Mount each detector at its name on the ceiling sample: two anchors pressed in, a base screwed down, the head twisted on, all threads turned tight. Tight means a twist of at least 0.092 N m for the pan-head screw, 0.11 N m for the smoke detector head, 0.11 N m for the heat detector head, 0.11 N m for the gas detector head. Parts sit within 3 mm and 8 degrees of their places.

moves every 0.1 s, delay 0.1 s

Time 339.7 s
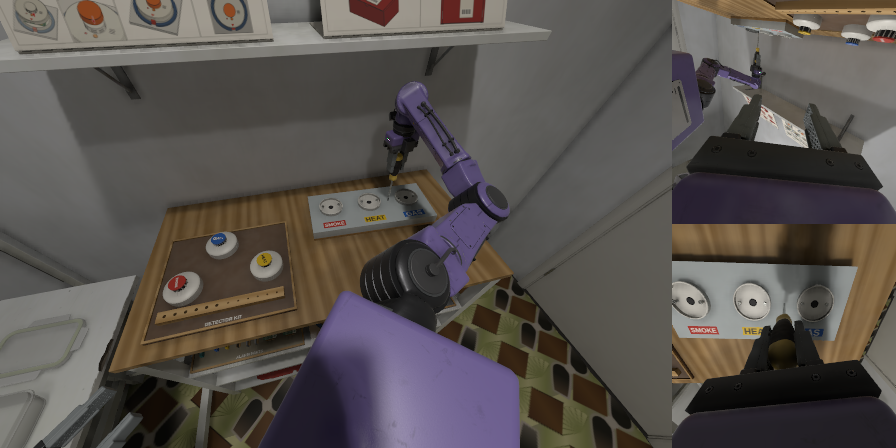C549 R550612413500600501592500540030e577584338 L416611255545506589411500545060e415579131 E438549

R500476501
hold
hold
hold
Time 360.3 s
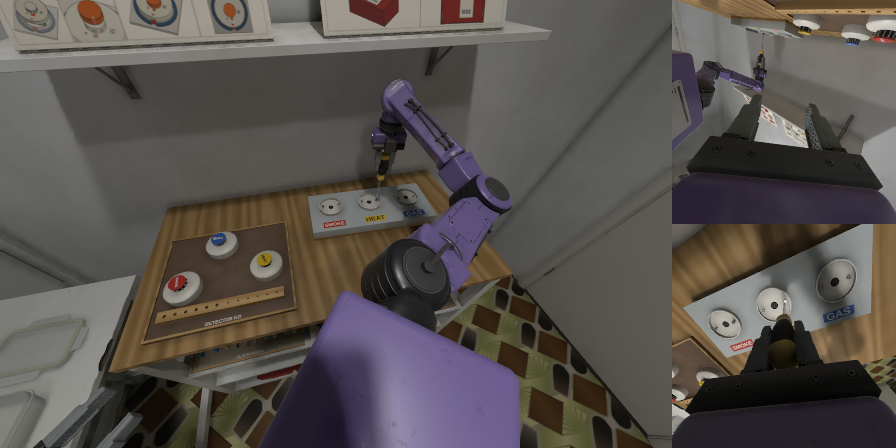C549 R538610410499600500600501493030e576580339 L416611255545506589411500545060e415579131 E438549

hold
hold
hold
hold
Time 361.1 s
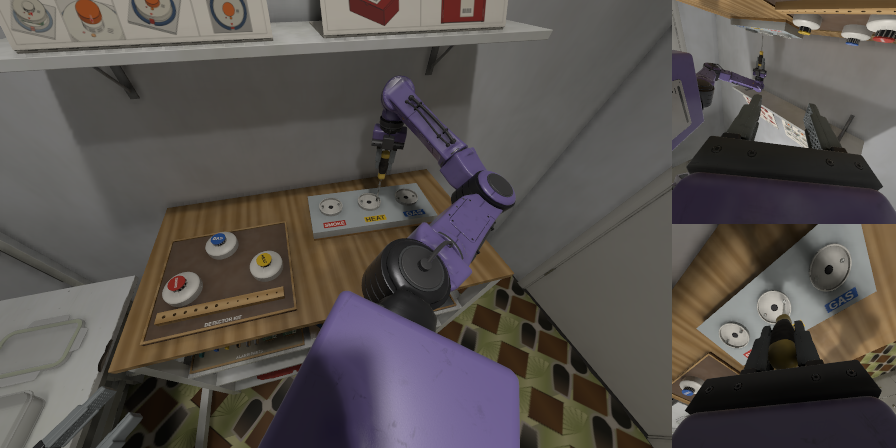C549 R539608410500600500598500478030e577578339 L416611255545506589411500545060e415579130 E438549

R530496506
R531499507500497500500
R522500505500483500500
R511500503500466499500
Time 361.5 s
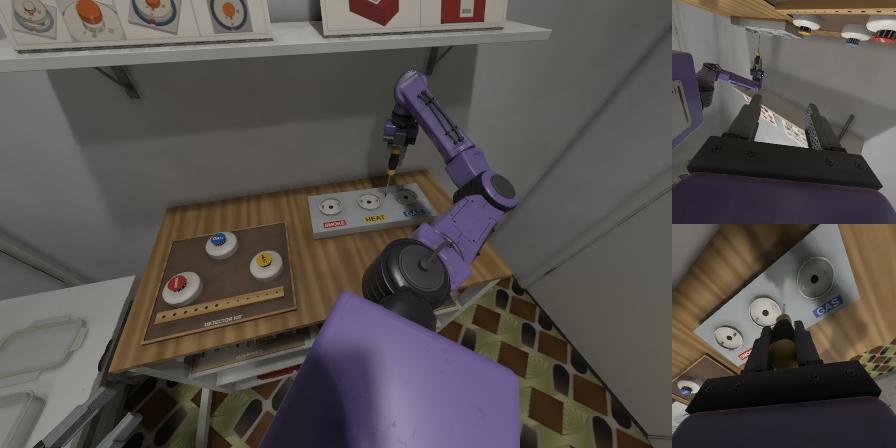C549 R548606412499600500598501480030e577578338 L416611255545506589411500545060e414579131 E438549

R503499500500453499500
R500501500500450499500e499503500
R499507500500463500500
R500515500
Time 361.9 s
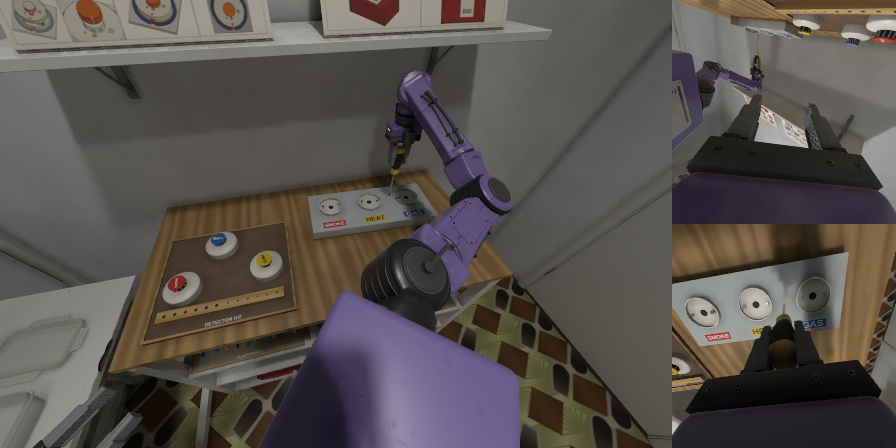C549 R550606413500600500596500529030e577580339 L416611255545506589411501545060e415579131 E438549

R500518499
R500516500
R499511500
R499507500
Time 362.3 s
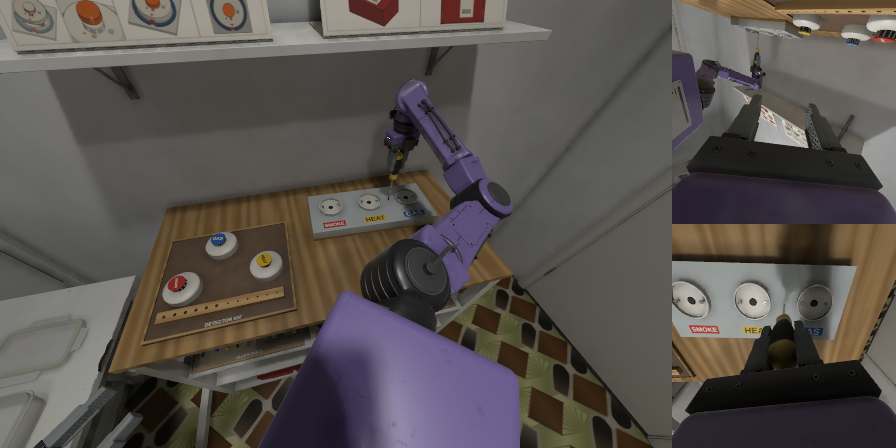C549 R550612413500600500592500539030e577582338 L416611255545506589411500545060e414579131 E438549

R500503499
hold
hold
hold
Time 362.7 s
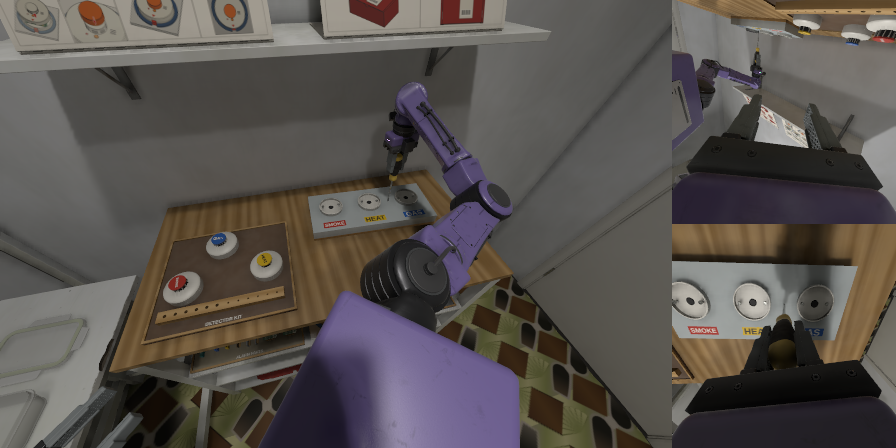C549 R550612413500600500592499539030e577583338 L416611255545506589411500545060e415579131 E438549

hold
hold
R500490501
R500479501
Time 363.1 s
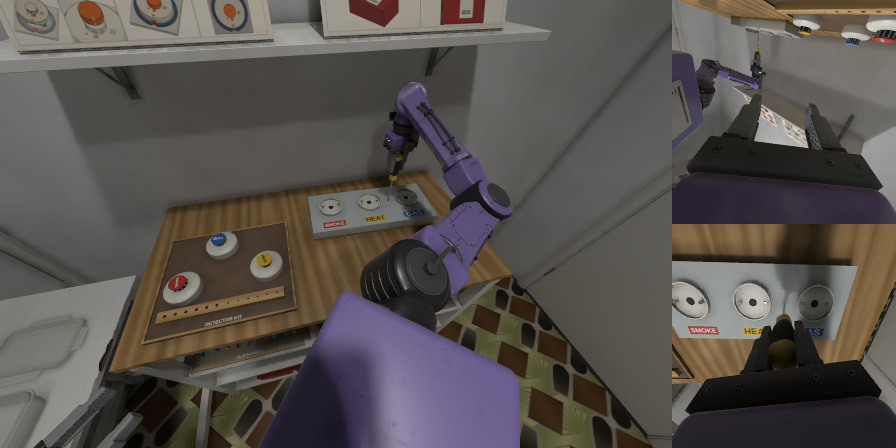C549 R550612413500600500592499539030e577583338 L416611255545506589411500545060e415579131 E438549

R500477501500500501500
R500484499
hold
R500498499
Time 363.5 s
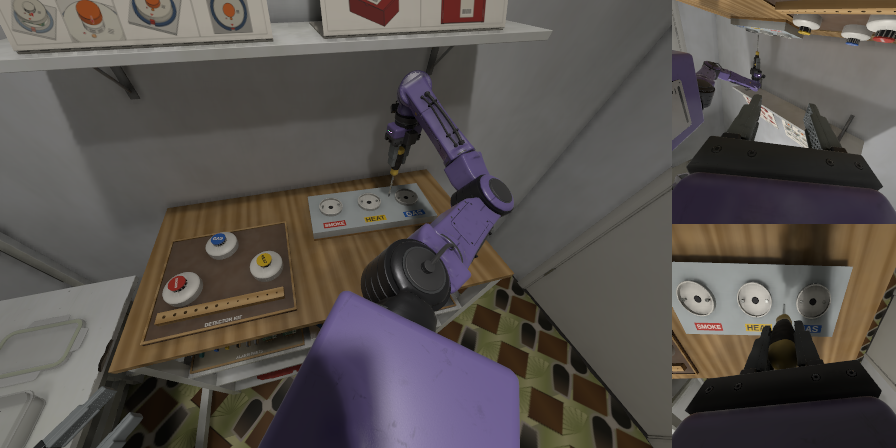C549 R550606413500600500592500539030e577580338 L416611255545506589411500545060e415579131 E438549

hold
hold
R478502497
R459503494
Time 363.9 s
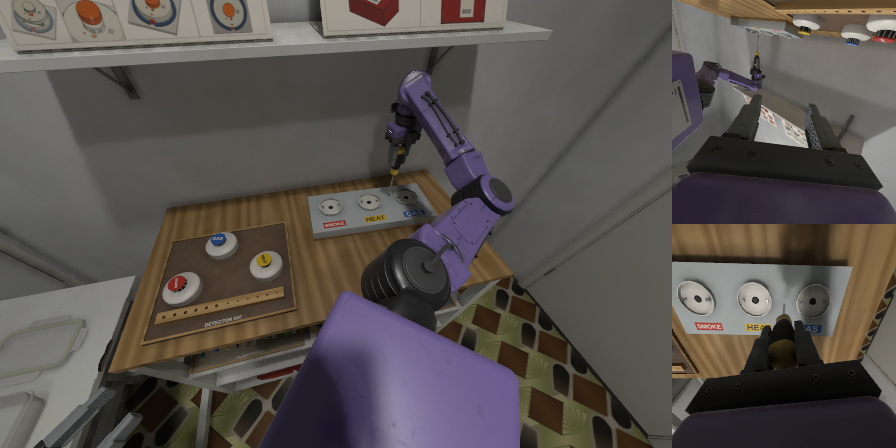C549 R550606412500600500592500539030e577580338 L416611255545506589411500545060e414579130 E438549

R458507494
R474511496
R492512499
R500510500500503500500
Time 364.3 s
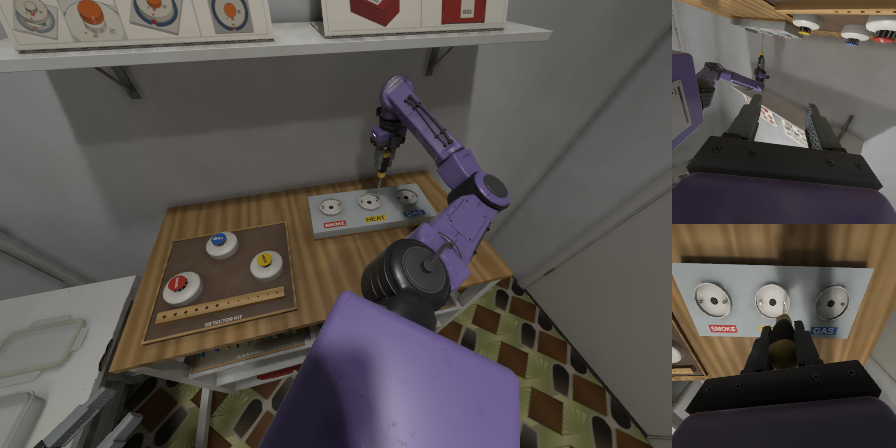C549 R538609411500600500592500539030e576579340 L416612255545506589411501545060e415579131 E438549

R503506500500519500500
R502505499500538500500
R503505500499553500500
R503505501498559500500
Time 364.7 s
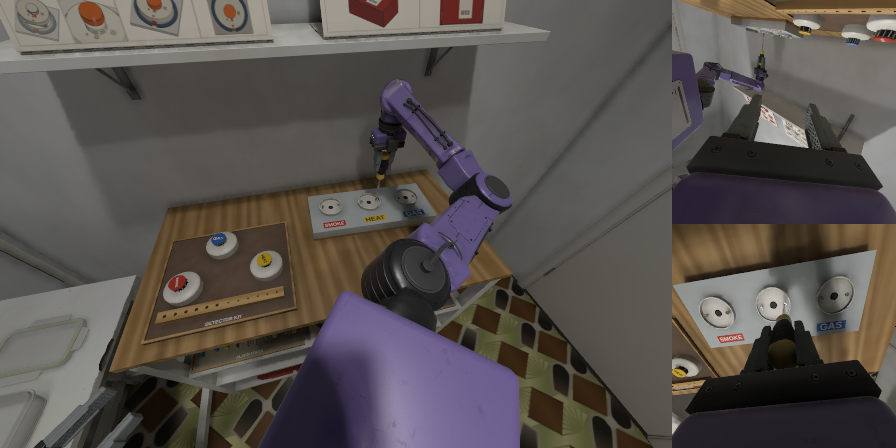C549 R538610411499600502599501516030e576579340 L416612255545506589411500545060e415579132 E438549

R503505501498561500500
R503505500498561500500
R503505499499561499500
R503506499498561499500
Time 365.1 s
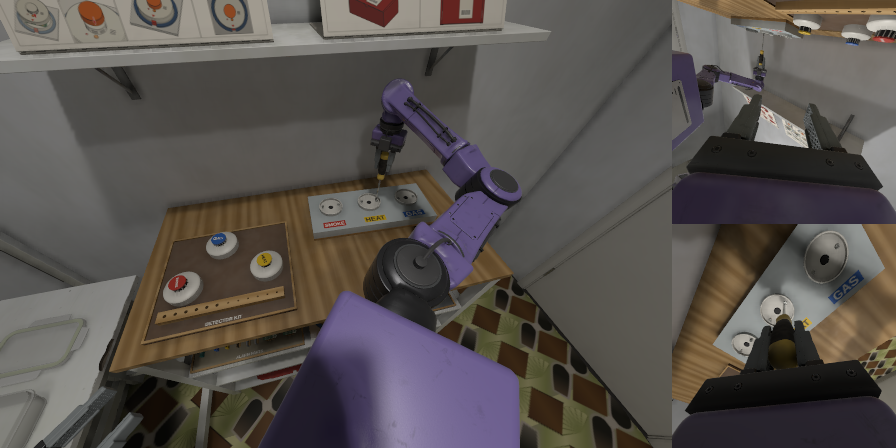C549 R539610411499600501586502449030e577575339 L416611255545506589411500545060e415579131 E438549

R503506499498561499500
R503506498498558500500
R502506498498542500500
hold
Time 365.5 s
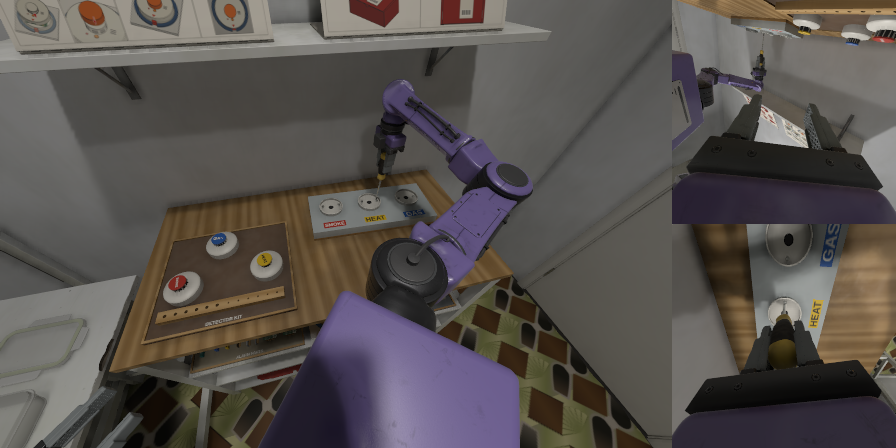C549 R539610411499600502535503406030e579571337 L416611255545506589411500545060e415579131 E438549

R501505500497508499500
hold
hold
hold
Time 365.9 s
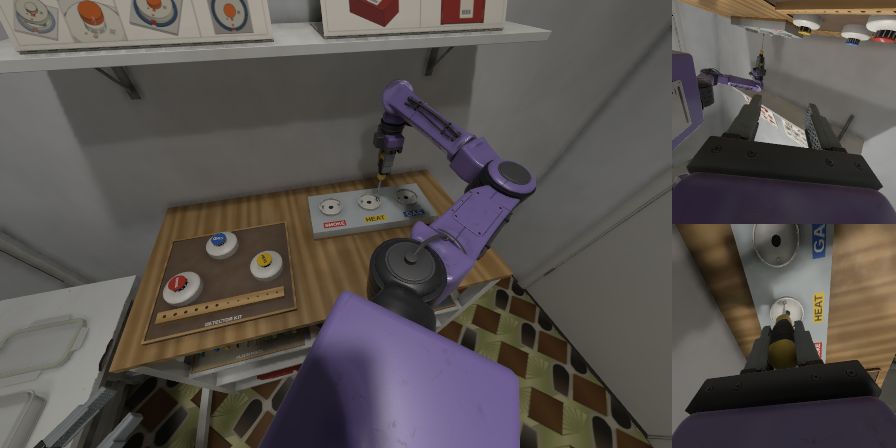C549 R539610410499600502523502403030e579570337 L416611255545506589411500545060e415579131 E438549

R501501499
R501497500498497500500
R501496501498481499500
R500496502499462500500
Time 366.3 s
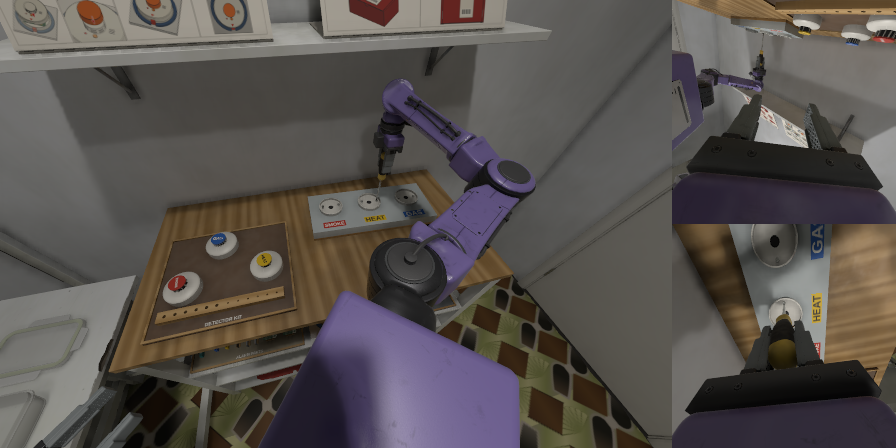C549 R539610410500600500524500403030e579569337 L416611255545506589411500545060e415579131 E438549

R499497501500447500500
R499498501500441500500
R499499501501440500500
R498500502501440500500
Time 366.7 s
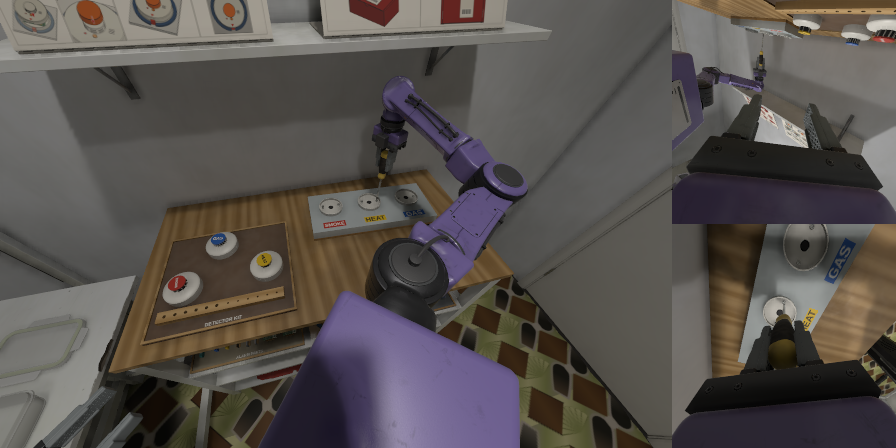C549 R539609411500600500574500432030e578572338 L416611255545506589411500545060e415579131 E438549

R498500501500440500500
R498500501500440500500
R498499500500440500500
R497500500500443500500e496514502
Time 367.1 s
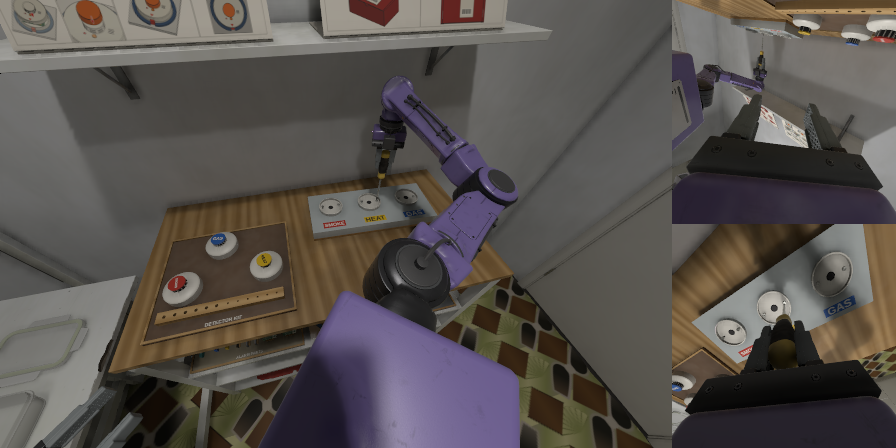C549 R539609411500600500600500495030e577576339 L416611255545506589411500545060e415579131 E438549

R498499500500459500500
R499500500500478500500
hold
hold
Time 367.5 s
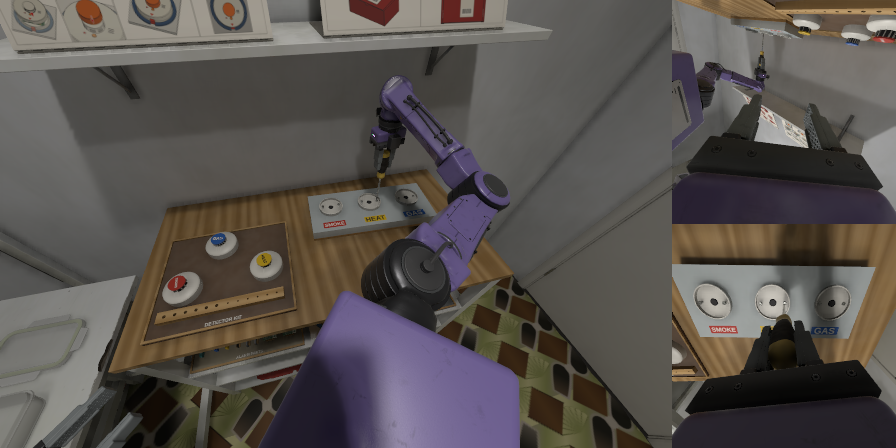C549 R538609411500600500592500539030e575579340 L416611255545506589411501545060e415579131 E438549

R500499499
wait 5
R500502500
R500506500
R500508500
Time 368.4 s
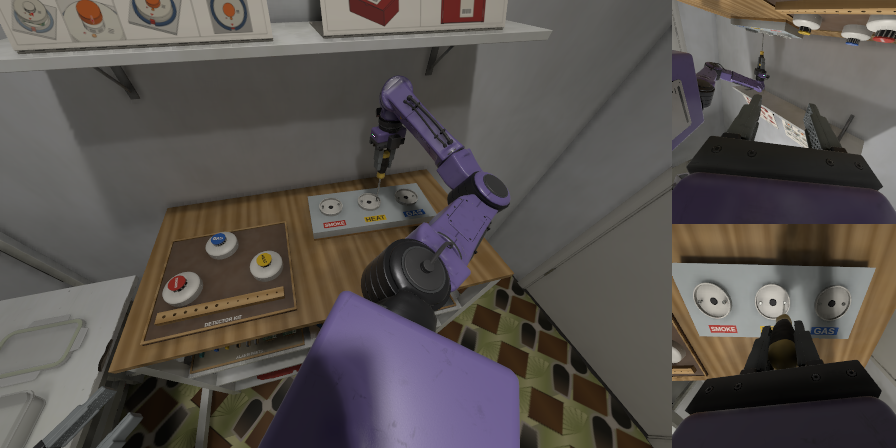C549 R538609411500600500592500539030e575579340 L416611255545506589411500545060e415579131 E438549

hold
hold
hold
hold
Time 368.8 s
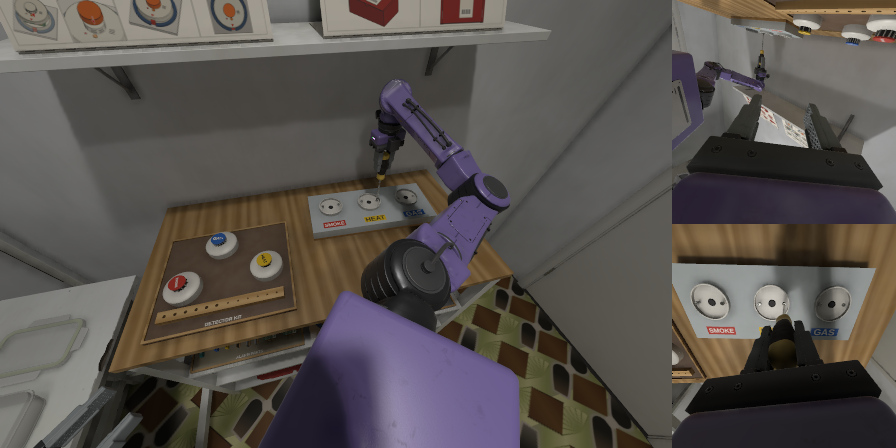C549 R538610411500600501592499539030e576580340 L416611255545506589411500545060e415579131 E438549

R500498500
R500494499
hold
R500496497
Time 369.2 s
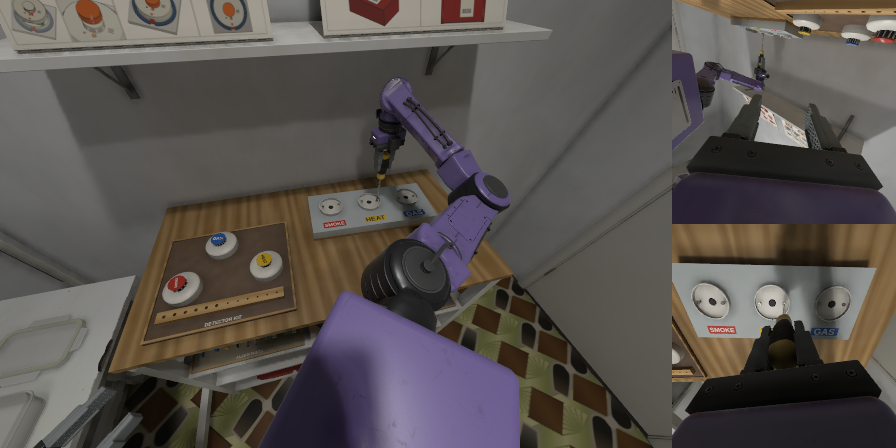C549 R538609411500600500592500539030e576580340 L416611255545506589411501545060e415579130 E438549

R501502497
R501506498
R500507500500499500500
hold
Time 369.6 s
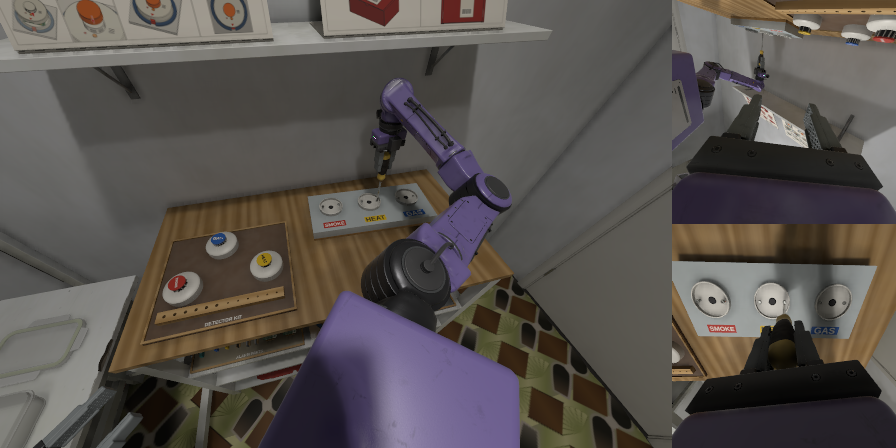C549 R539610410500600500592500539030e576580340 L416611255545506589411500545060e415579131 E438549

hold
hold
R500500501
R500496501
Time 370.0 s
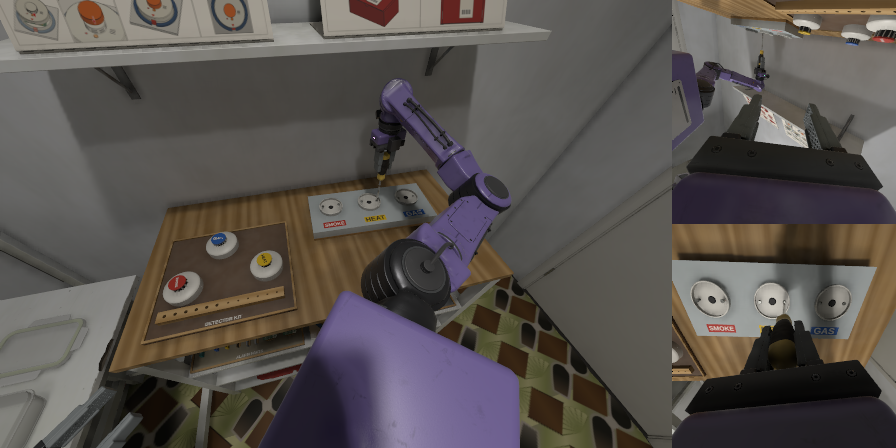C549 R538610411500600500592500540030e576580340 L416611255545506589411500545060e415579131 E438549

R500495501
R499497502
R499502501
R499507501
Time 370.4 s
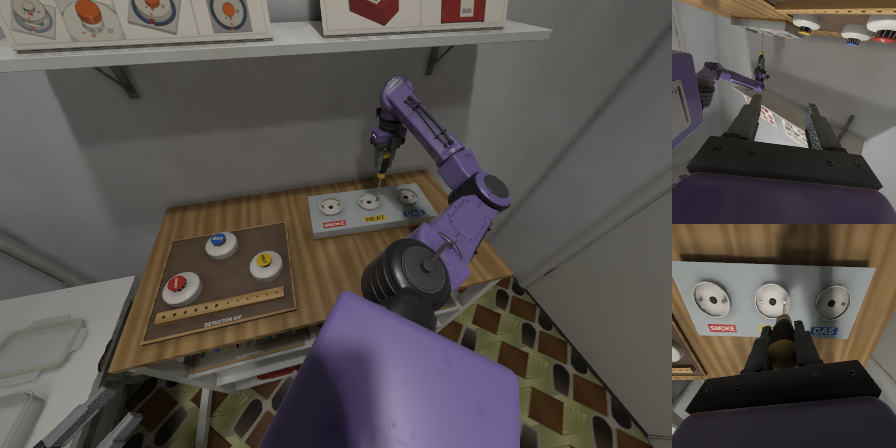C549 R538609411500600500592500540030e576579340 L416611255545506589411500545060e414579131 E438549

hold
R500504500
hold
hold
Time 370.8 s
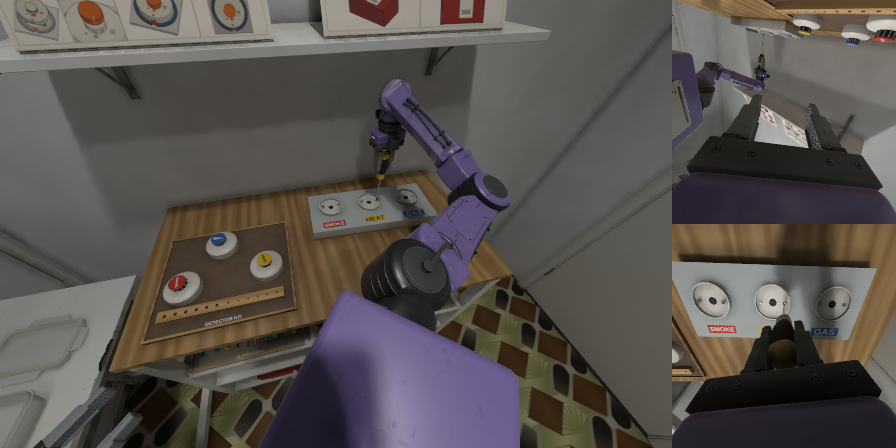C549 R538610411500600500592500540030e575580341 L416611255545506589411500545060e415579131 E438549

hold
hold
R501504501500504500500
R501504501500520500500
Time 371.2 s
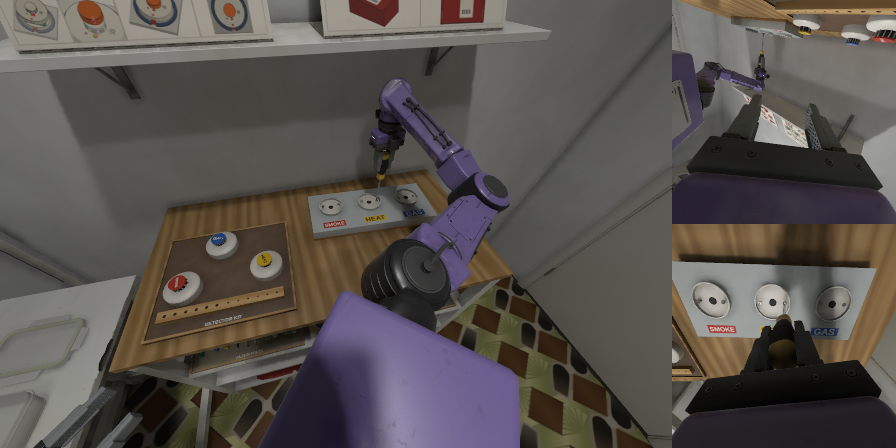C549 R538610411500600500592500540030e576580340 L416611255545506589411500545060e415579131 E438549

R502505501500539500500
R503505501500553500500
R503505501500559500500
R503505501499561500500
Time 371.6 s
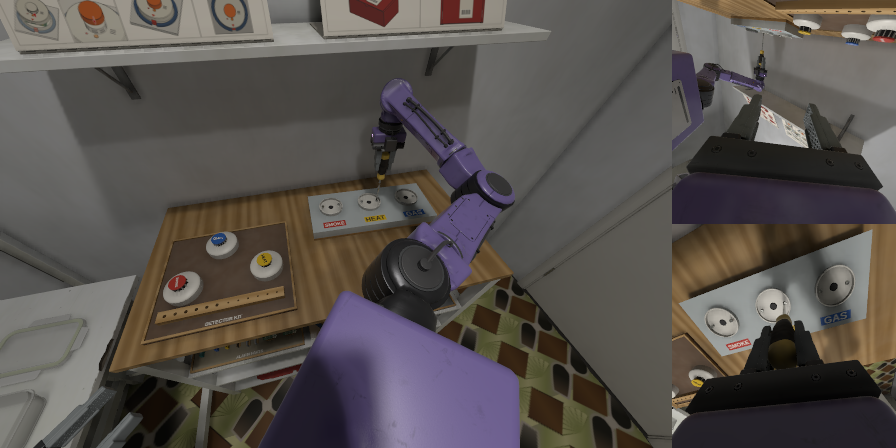C549 R539610411500600501600500499030e576578340 L416611255545505589411500545060e415579131 E438549

R502505501499561500500
R502505500499561500500
R502505499500561500500
R502505499499561500500e504491495
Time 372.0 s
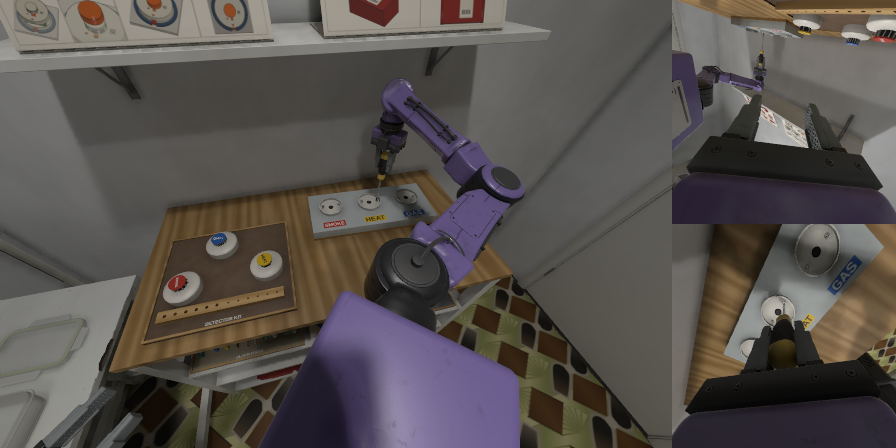C549 R539610411499600501576501435030e578574339 L416611255545506589411500545060e415579131 E438549

R502505499499558500500
R501505500499542500500
R500505500499523499500
hold
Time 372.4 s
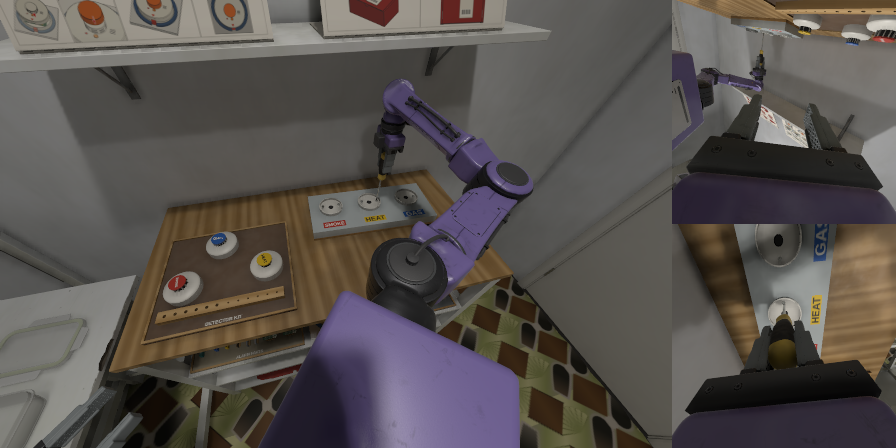C549 R540610410499600501526501403030e579570337 L416611255545506589411500545060e415579131 E438549

hold
hold
R501501502
R501498502499497500500
R501497503499481500500
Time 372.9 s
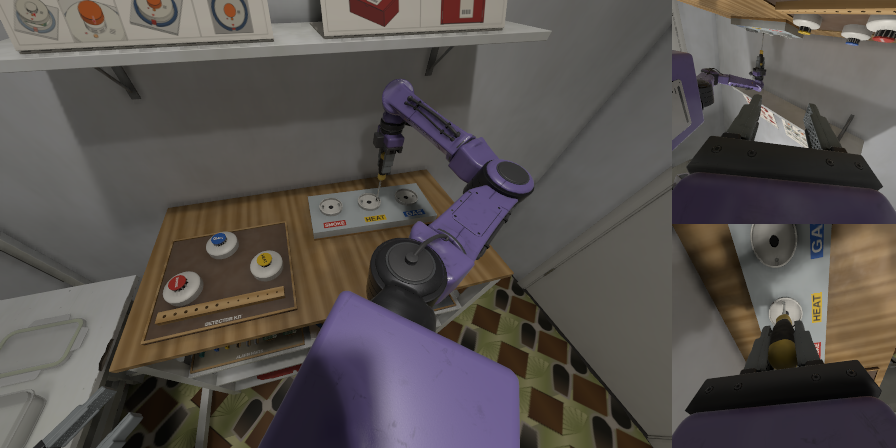C549 R539610410500600501522501403030e579570337 L416611255545506589411500545060e415579131 E438549

R500497502500462500500
R499497501500447500500
R498498501501441500500
R498499501501440500500
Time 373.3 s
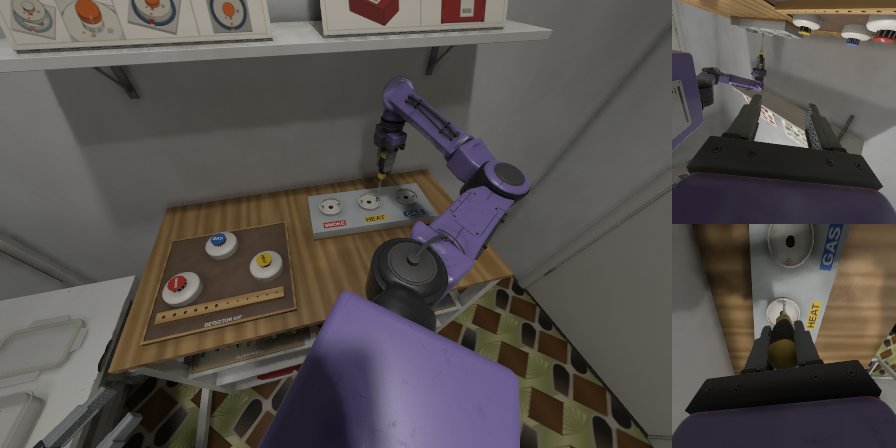C549 R540609410500600500553500415030e578572338 L416611255545506589411500545060e415579130 E438549

R498500502500440500500
R498500501500440500500
R498500501500440500500
R498500500501440500500
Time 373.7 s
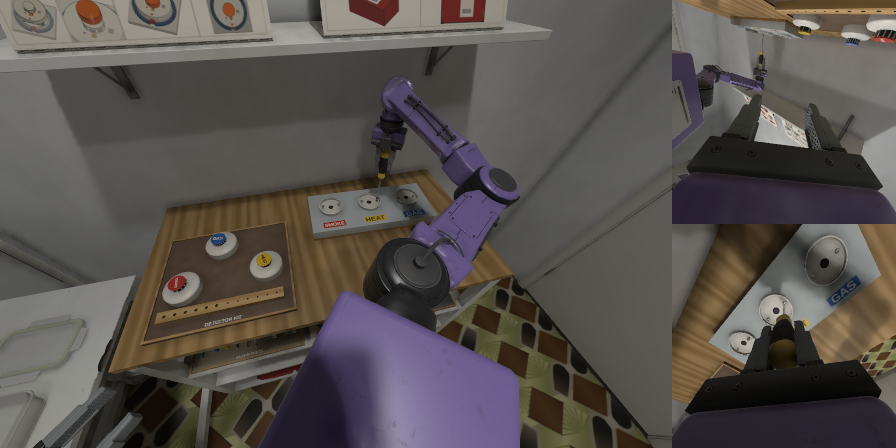C549 R539609411500600500595500469030e577575339 L416611255545506589411500545060e415579131 E438549

R498500499501443500500
R499501499500459500500
R500502499500478500500
R500504500
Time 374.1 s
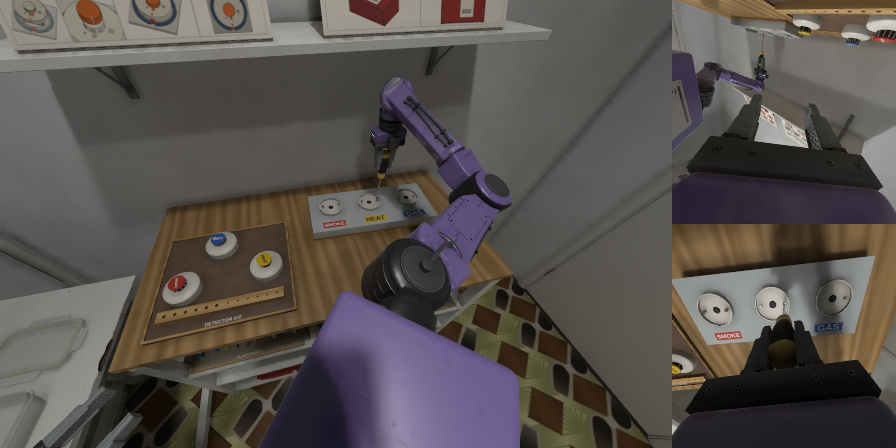C549 R538609411500600500594500533030e576579340 L416611255545506589411500545060e415579131 E438549

R500505500500502500500
R500505500500519500500
R501503500500538500500
R502503500500553500500e503493498
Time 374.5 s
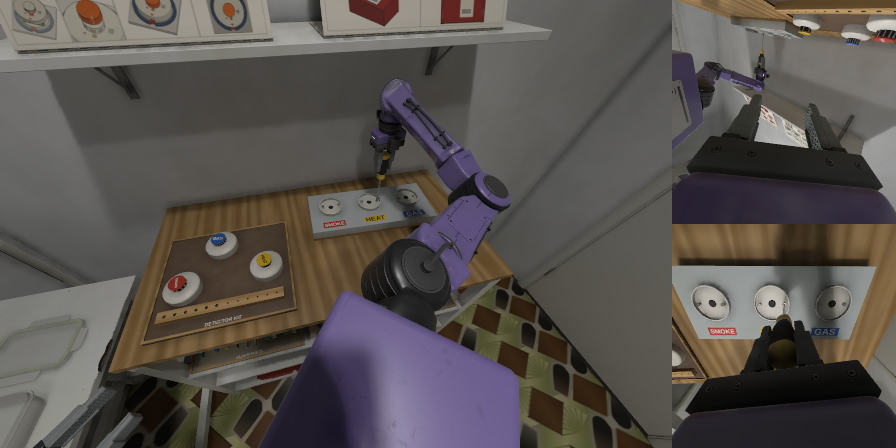C549 R538610411500600500594500535030e576579340 L416611255545506589411500545060e415579131 E438549

R502503500499559501500
R502503500499561501500
R502503500499561501500
R501504499499562500500
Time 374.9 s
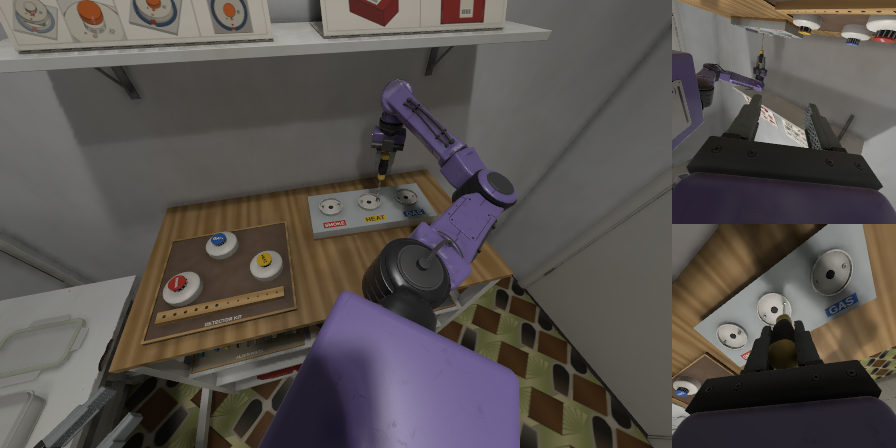C549 R539610411500600501596500473030e577577339 L416611255545506589411500545060e415579131 E438549

R501503499499562500500
R501503499499561500500
R501503499500558500500
R500503499499541500500
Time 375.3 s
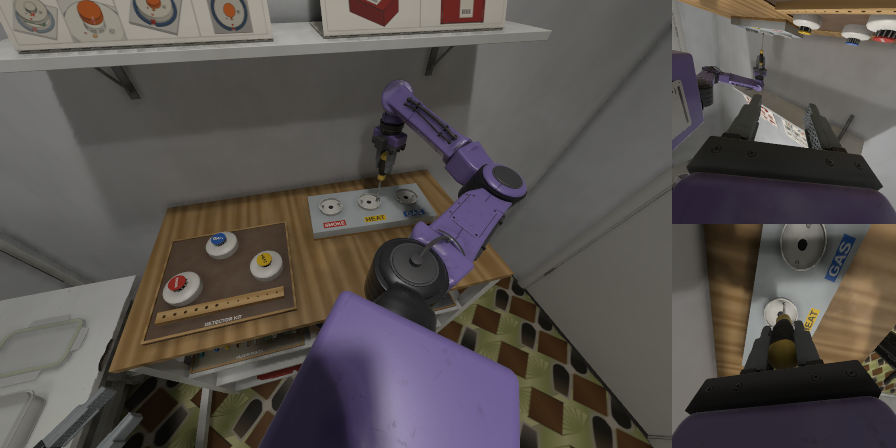C549 R540611411500600501556500417030e578572338 L416611255545506589411500545060e415579131 E438549

R500503500499523500500
hold
hold
hold
